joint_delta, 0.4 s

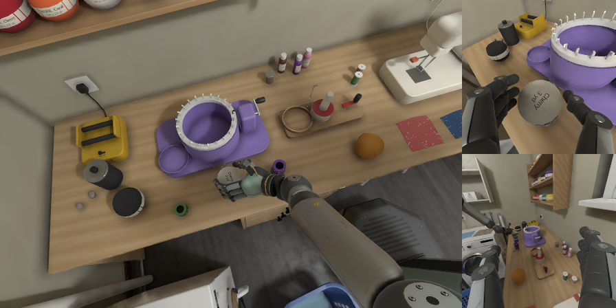R joints 24 34 5 120 -70 14 152, 517 -96 463, 30 95 -7, 95 -30 -1, 126, tips 0 -75 145, 23 74 147, 0 74 147, -23 74 147. L joints 12 96 -65 102 7 -47 -158, 429 727 142, 53 65 -55, 67 -72 -19, 73, tips 0 50 145, 23 -41 147, 0 -41 147, -23 -46 147. Torso joints 790. Camera 207 730 834, 39 -4 -92, -27 -96 -7

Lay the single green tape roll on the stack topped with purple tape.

R501500499500500499500500 L519555517503421547552517t500504500i500488500m500488500r500493500
